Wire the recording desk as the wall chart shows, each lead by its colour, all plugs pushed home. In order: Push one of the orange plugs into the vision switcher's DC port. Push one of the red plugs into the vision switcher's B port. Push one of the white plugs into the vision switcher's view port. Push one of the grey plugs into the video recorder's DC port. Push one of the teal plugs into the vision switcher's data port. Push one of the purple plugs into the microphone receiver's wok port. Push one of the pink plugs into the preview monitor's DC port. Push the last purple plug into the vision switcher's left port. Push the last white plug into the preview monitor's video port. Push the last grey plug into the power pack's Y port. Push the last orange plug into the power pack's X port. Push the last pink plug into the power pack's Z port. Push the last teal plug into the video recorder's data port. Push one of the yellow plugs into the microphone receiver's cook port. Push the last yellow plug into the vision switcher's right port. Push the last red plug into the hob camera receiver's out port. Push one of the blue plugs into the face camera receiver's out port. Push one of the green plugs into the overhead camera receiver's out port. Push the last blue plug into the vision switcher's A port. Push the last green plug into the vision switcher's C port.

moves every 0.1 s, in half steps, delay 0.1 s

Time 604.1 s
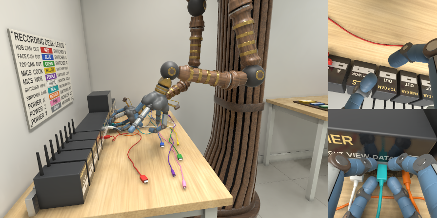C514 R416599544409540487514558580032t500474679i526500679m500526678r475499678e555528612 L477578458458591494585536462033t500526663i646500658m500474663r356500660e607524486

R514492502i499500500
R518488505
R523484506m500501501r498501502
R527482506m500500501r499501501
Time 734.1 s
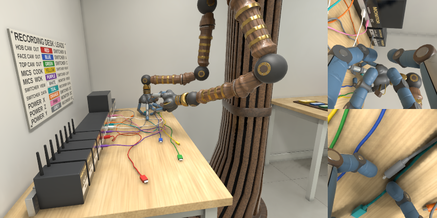C514 R466610624500600500400500496029t500475663i643500660m500523661r353500657e568528603 L481566545418516554451431447031t500525679i526500679m500475679r475500679e599513433

R492500498t500496500m500509503
R492500498t500496500m500510503
R492500498t500496500m500512503
R492500500t500497500m500511503
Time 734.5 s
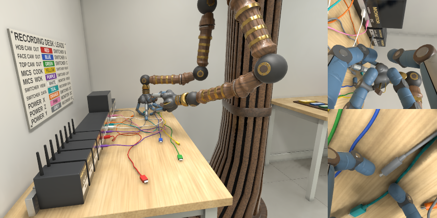C514 R464610623500600500400500496039t500470663i643500660m500529661r353500657e566528603 L481566545418516554451431447031t500525679i526500679m500475679r475500679e599513433

Rm500509504
R498498500m500507504
R502490500
R504480500t500504500i502500498m500500502
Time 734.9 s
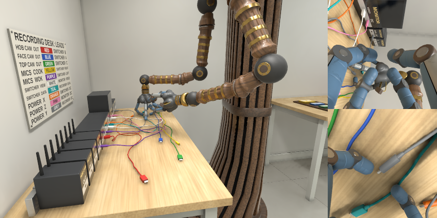C514 R463609623500600500400500496049t500468663i644500660m500537664r353500657e565528602 L481566545418516554451431447031t500525679i526500679m500475679r475500679e599513433

R510464499m500493499
R516452501t500505500m500489498
R514450505t500506500i503500497m500488499r501500500
R508458508t500506500m500494499
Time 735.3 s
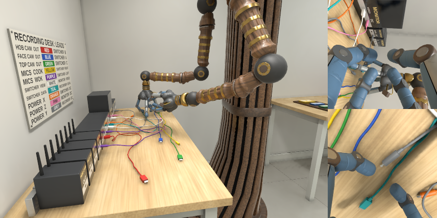C514 R465601624500600500400500496037t500473663i642500661m500529663r353500657e567528603 L481566545418516554451431447031t500525679i526500679m500475679r475500679e599513433

R504476506m500494499
R500492502t500502499i503500497m500497498r500499500
Rt500503498i500500499m500494497r503500503
R502498500t500501500i504500496m500499500r499500500
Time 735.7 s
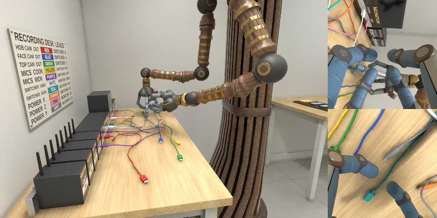C514 R465597624500600500400500496025t500478662i641500662m500523662r355500658e568528603 L481566545418516554451431447031t500525679i526500679m500475679r475500679e599513433

R504502498t500502499i503500497m500498499r503500503
R506514492t500499501i507500494m500502502r499500499
R505528484500502500500t500501500i505500495m500498500r502500501
R505540480500504500500t500500501i506500494m500499501r498500498
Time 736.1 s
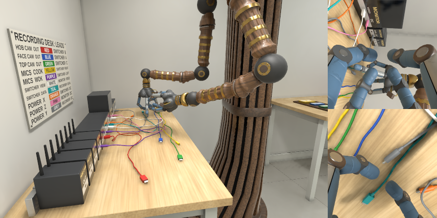C514 R466599623500600500400500496022t500480662i641500662m500521662r356500659e568528603 L481566545418516554451431447031t500525679i526500679m500475679r475500679e599513433

R505544480498506500500t500501500i504500497m500499500r499500499
R505538488t500503499i501500499m500496498r504500503
R504528496t500501500i504500496m500499500r499500499
R502520500t500502499i499500500m500496498r502500502
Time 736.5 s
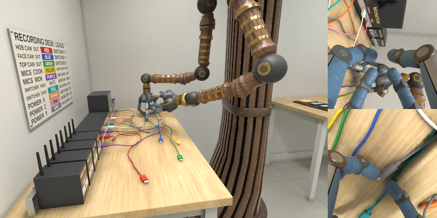C514 R467608620501600500400501499018t500482662i643500661m500519661r357500660e569528603 L481566545418516554451431447031t500525679i526500679m500475679r475500679e599513433

R500516500t500498501i503500497m500502502r496500497
hold
R504502500r498500498
Rt500502501m500500502
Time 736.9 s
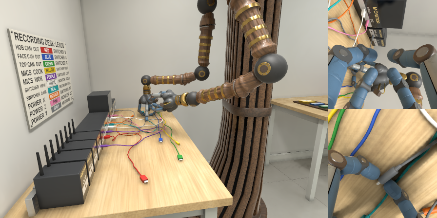C514 R466610620500600499400500499017t500481662i645500658m500517661r354500658e568528603 L481566545418516554451431447031t500525679i526500679m500475679r475500679e599513433

Rt500504501m500498502
Rm500497502
Rt500504500m500497501
Rt500504501m500501501
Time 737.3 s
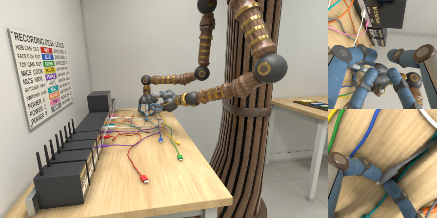C514 R466610620500600499400500499011t500485662i645500658m500516662r354500657e569528603 L481566545418516554451431447031t500525679i526500679m500475679r475500679e599513433

Rt500500501m500499500
Rt500501499i498500502m500496498r502500502
Rt500503497i494500505m500493496r506500505
Ri492500506r508500506
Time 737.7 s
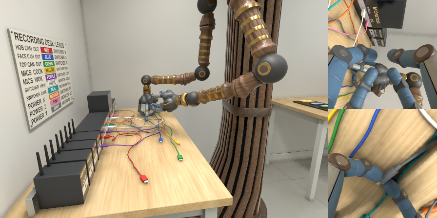C514 R466610620500600499400500499009t500487662i645500658m500516662r355500658e569528603 L481566545418516554451431447031t500525679i526500679m500475679r475500679e599513433

Rt500503498i492500506r508500506
Ri492500506r508500506
Ri492500505r508500506
Ri492500505r508500506
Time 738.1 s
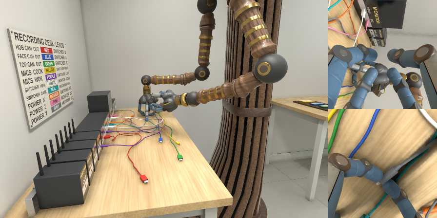C514 R466610620500600500400500499008t500487662i637500664m500515661r362500663e569528603 L481566545418516554451431447031t500525679i526500679m500475679r475500679e599513433

Ri492500505r508500505
Ri492500505r508500505
R504498502
R504490500
R504486500i492500505r508500505
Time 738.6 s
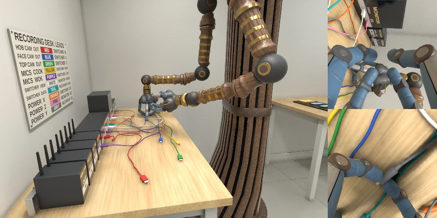C514 R467609620500600500400500499008t500487662i632500667m500514662r366500666e569528603 L481566545418516554451431447031t500525679i526500679m500475679r475500679e599513433

R502480500i493500504r508500505
R500472502i494500504r507500504
R502468500i495500503r507500504
R502466500i495500503r506500504
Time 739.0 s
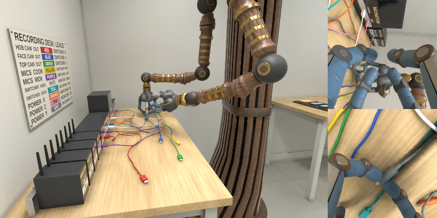C514 R467604620500600500400500499008t500487662i623500673m500514662r376500672e569528603 L481566545418516554451431447031t500525679i526500679m500475679r475500679e599513433

R502468500i494500503r506500503
R500480500i494500503r506500503
hold
hold
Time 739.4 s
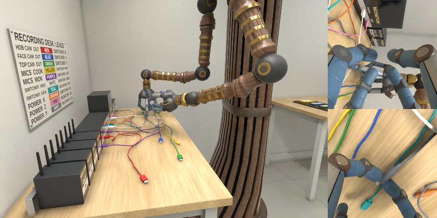C514 R467599620500600500400500499008t500487662i617500676m500514662r382500676e569528603 L481566545418516554451431447031t500525679i526500679m500475679r475500679e599513433

hold
hold
hold
R503490490500494508500t500504497m500493496
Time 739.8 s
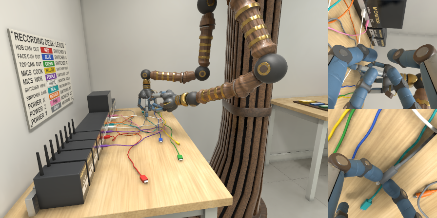C514 R467599620500600499400500499008t500487662i616500676m500514662r384500676e569528603 L481566545418516554451431447031t500525679i526500679m500475679r475500679e599513433

R503480480501486516500t500505496m500491494
R504474470497480522500e555500519
R504470464493476526500
R504468464493476526500
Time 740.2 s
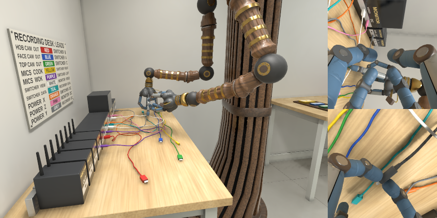C514 R466595615488599498402488488007t500487662i616500677m500514662r384500676e577528605 L481566545418516554451431447031t500525679i526500679m500475679r475500679e599513433

R504468464491476526500
R504470462489474527500
R504472462487474527500
R504472462485476527500
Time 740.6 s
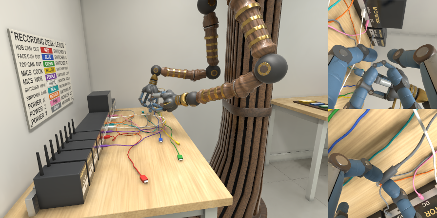C514 R466588606470595488410468471007t500487662i616500677m500514662r384500676e590527609 L481566545418516554451431447031t500525679i526500679m500475679r475500679e599513433

R504474462485476527500
R502476462483476527500
R502478462483476525500
R502478464481474525500
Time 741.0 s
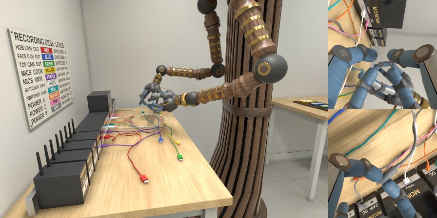C514 R466582597456585472424448460007t500487662i616500677m500514662r384500676e600524612 L481566545418516554451431447031t500525679i526500679m500475679r475500679e599513433

R502478464481474523500
R500480464479476521500
R502482462477476521500
R502484464477476521500
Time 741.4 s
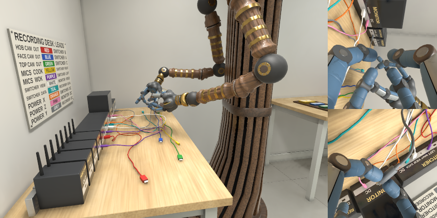C514 R466577587450570449445429456007t500487662i616500677m500514662r384500676e604523615 L481566545418516554451431447031t500525679i526500679m500475679r475500679e599513433

R500484464477476519500
R500486462475476517500
R500488460475476515500
R500488460475476515500
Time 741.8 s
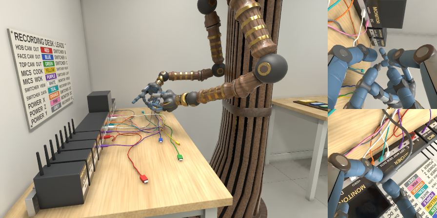C514 R466574579452555432461417460007t500487662i616500677m500514662r384500676e602523616 L481566545418516554451431447031t500525679i526500679m500475679r475500679e599513433

R498488462473476513500
R498492462473476511500
R498492460473476511500
R500494460472476509500
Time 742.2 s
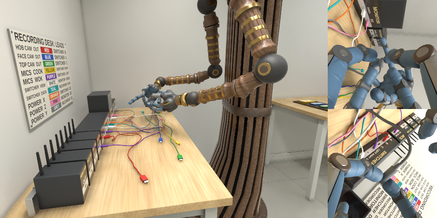C514 R465571570462535415476407472007t500487662i616500677m500514662r384500676e594525614 L481566545418516554451431447031t500525679i526500679m500475679r475500679e599513433

R498494460472476507500
R498496460472476507500
R498496458470476506500
R498498458470476504500
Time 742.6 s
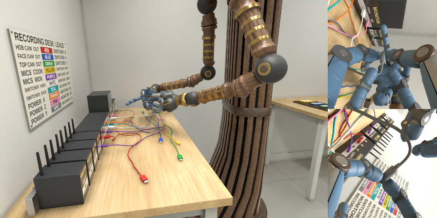C514 R465569561476514404485402490007t500487662i616500677m500514662r384500676e581528609 L481566545418516554451431447031t500525679i526500679m500475679r475500679e599513433

R498500460472476502500
R500500466480480501500
R501498476486488501500
R501498490494494500500
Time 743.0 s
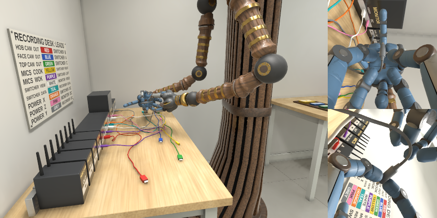C514 R465569553491495401487401507007t500487662i616500677m500514662r384500676e564528602 L481566545418516554451431447031t500525679i526500679m500475679r475500679e599513433

R502498498
hold
hold
hold
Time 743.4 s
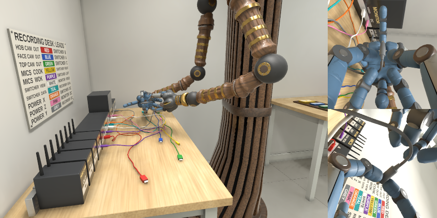C514 R465568552493493401487401508007t500487662i616500677m500514662r384500676e561527601 L481566545418516554451431447031t500525679i526500679m500475679r475500679e599513433

B501497500
B502489499
B504478499
B506467499
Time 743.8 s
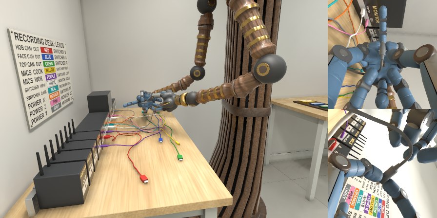C514 R464568554493494400487401507007t500487662i616500677m500514662r384500676e561527603 L481566547418516555451431446031t500525679i526500679m500475679r475500679e598513435

B509457499
B510450499
B511444499
B512440498
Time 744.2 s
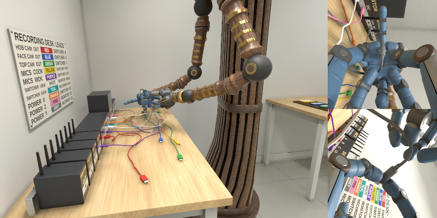C514 R461569575492493401487401508007t500487662i616500677m500514662r384500676e558527621 L478566569418516555451431447031t500525679i526500679m501475679r475500679e596513453

Lm499500500 B513437498
B513437498
B512439499
B511443499
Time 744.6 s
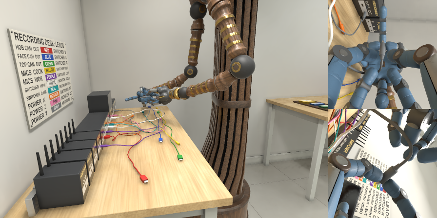C514 R458569604492493401487401508007t500487662i616500677m500514662r384500676e555527649 L474566597418516555451431447031t500525679i526500679m500475679r475500679e591513480

B510448499
B509456498
B508465499
B505475499
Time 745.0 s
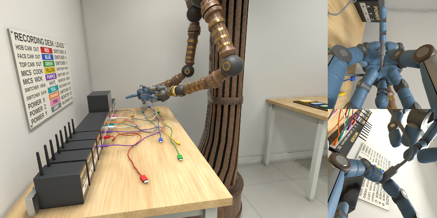C514 R455569628491493401487401508007t500487662i616500677m500514662r384500676e552527675 L471566621418516555451431447031t500525679i526500679m500475679r475500679e587513506

B503485500
R504498494500500500500
hold
Lm500500499
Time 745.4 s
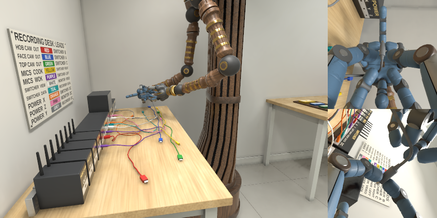C514 R454569631492493401487401508007t500487662i616500677m500514662r384500676e551527679 L471566624418516555451431447031t500525679i526500679m500475679r475500679e587513510

hold
Rm498491494 Lm500499500
hold
hold
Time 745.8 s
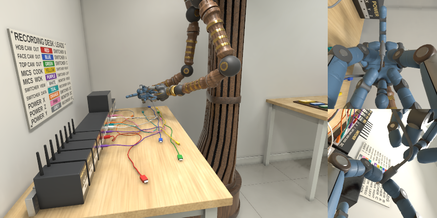C514 R454569631491493401487401508007t500487662i616500677m500514662r384500676e551527679 L470566624418516556451431447031t500525679i526500679m500475678r475500679e587513510

hold
hold
L489500509500502502500
L475504518500504504500m500499501
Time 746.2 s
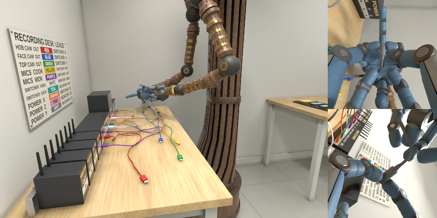C514 R454569631491493401487401508007t500487662i616500677m499514662r384500676e551527679 L470566624418516556451431447031t500525679i526500679m500475678r475500679e587513510

L469504522
Rt500505497m501491494 L469504522
L471502520
L477502518
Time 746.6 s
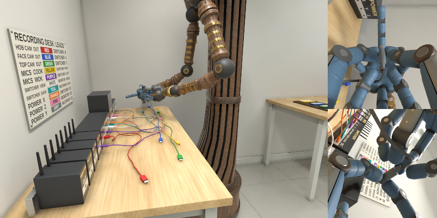C514 R454569631491493401487401508007t500487662i616500677m499514662r384500676e551527679 L463567629419514557451430448032t500525679i526500679m500474679r475500679e581516513

L487502511
Lm500501500
hold
Lt500497500i497500500m500504500r503500500
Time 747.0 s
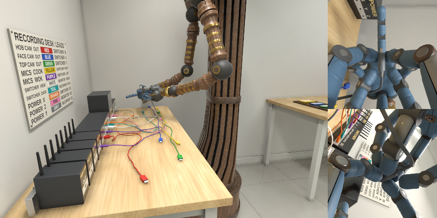C514 R454569631491493401487401508006t500487662i616500677m500513662r384500676e551527679 L461568631419515557451430448031t500525679i526500679m500474679r475500679e579518517

Lt500494500i495500500m500506500r505500500
L502498502500500502500m500506500r505500500
Lt500494500i495500500m500506500r505500500
Lt500494500i500499500m500501499r505500500
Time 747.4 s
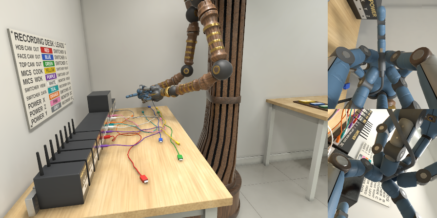C514 R454569631491493401487401508006t500487662i616500677m499513662r384500676e551527679 L461568631419514557451430448021t500520679i522501679m500479680r479500679e579518517

Lt500494500r503500500
Lt500498499i497499499m500503498r502500499
L502500500t500496498i492500497m500509497r506500497
Lt500494496i488500495m500513495r510500495
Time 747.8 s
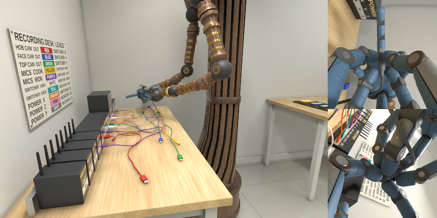C514 R454569631491493401487401508006t500487662i616500677m499513662r384500676e551527679 L461568631419514557451430448014t500514679i522500680m501480679r482501679e579518516

Lt500494497i488500495m499513495r511499495
Lt500495497i488500494m499513494r511499495
Lt500494496i487500493m499513493r511498494
Lt500495497i494500497m498512494r510498495
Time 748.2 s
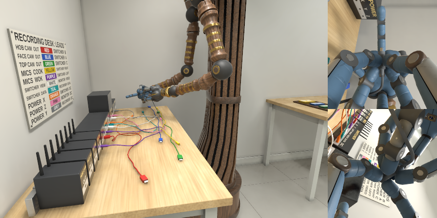C514 R454569631491493401487401508006t500487662i616500677m499513662r384500676e551527679 L461568631419514557451430448010t500513678i514500676m502483679r484502678e579518516

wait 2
Li494500497
Lt500494497i493500496m498514493r512498494
Lt500493496i491500495m498515492r513498493
Lt500492496m498516491r514498492
Rt500506496m502491494
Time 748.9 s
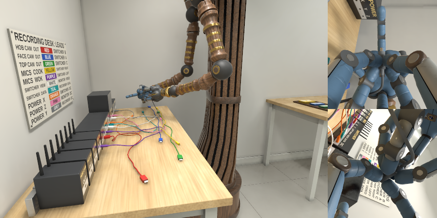C514 R454569631491493401487401508006t500487662i616500677m499513662r384500676e551527679 L461568631419514557451430448009t500512678i513500676m502484679r485503678e579518516

hold
Rt500504497m501493495
Rt500501499m500498498
Rt500499500m500501500
Rt500498500
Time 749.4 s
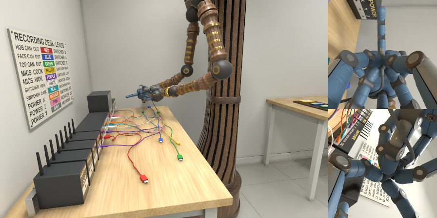C514 R454569631491493401487401508006t500487662i616500677m499513662r384500676e551527679 L461568631419514557451430448009t500512678i513500676m502484679r485503678e579518516

Rt500498500m500502500
Rt500497500m500503500 Lt500495497i495500497m498511494r509497495
Rt500494500i505500498m501507500r495500498
Rt500493500i517500491m501508501r483500491
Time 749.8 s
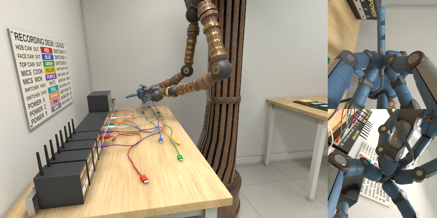C514 R454569631491493401487401508011t500485662i616500677m499515662r384500676e551527679 L461568631419514557451430448009t500512678i513500676m503484679r485502678e579518516

Ri520500488m501506501r480500488
Ri519500488r481500488
Ri513500490r486500490
Ri509500493r491500493
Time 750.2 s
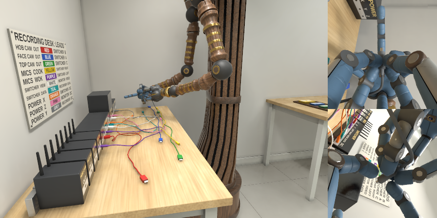C514 R454569631491493401487401508025t500478662i638500664m500523663r361500664e551527679 L461568631419514557451430448009t500512678i513500676m503483679r485502678e579518516

R502498504t500496500i506500495m500503500r496500496
R503500516500504500500r497500497
R506502528500512500500m500503500
R508502534500522500500r497500497
